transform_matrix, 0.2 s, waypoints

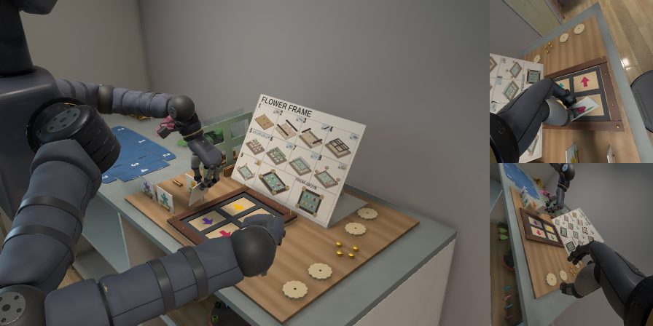R 293 -431 206, 37 17 -91, 61 69 38, 48, tips 15 15 125, 23 78 126, 6 78 125, -10 40 66, -21 39 60. L 445 -22 143, -9 22 -97, -34 91 23, 0, tips 15 -39 124, 24 -52 125, 6 -53 125, -10 -42 56, -22 -42 51. Base. Camera -170 -944 748, 58 69 -44, 75 -66 -5
right matrix: -0.696 0.613 0.373 0.293 0.701 0.694 0.166 -0.431 -0.158 0.377 -0.913 0.206; gripper: 0.048; thumb: 0.015 0.015 0.125; index: 0.023 0.078 0.126; middle: 0.006 0.078 0.125; ring: -0.010 0.040 0.066; little: -0.021 0.039 0.060
left matrix: -0.935 -0.344 -0.087 0.445 -0.355 0.909 0.217 -0.022 0.004 0.234 -0.972 0.143; gripper: 0.000; thumb: 0.015 -0.039 0.124; index: 0.024 -0.052 0.125; middle: 0.006 -0.053 0.125; ring: -0.010 -0.042 0.056; little: -0.022 -0.042 0.051
base: 0.000 0.000 0.000

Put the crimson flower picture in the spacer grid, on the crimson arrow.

right matrix: -0.696 0.613 0.374 0.292 0.700 0.694 0.167 -0.431 -0.157 0.378 -0.912 0.206; thumb: 0.015 0.014 0.125
left matrix: -0.979 -0.197 -0.055 0.444 -0.204 0.946 0.252 -0.060 0.003 0.258 -0.966 0.128; thumb: 0.016 -0.050 0.120; index: 0.022 -0.045 0.123; middle: 0.006 -0.048 0.123; ring: -0.010 -0.042 0.057
